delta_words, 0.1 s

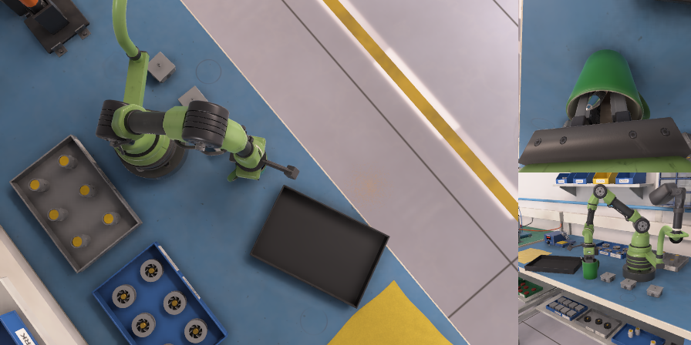R -25 984 136, 1 100 4, -17 4 -98, 17. Camera 1052, -1 99 11, 100 1 0

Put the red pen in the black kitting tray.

R down 1 close 17
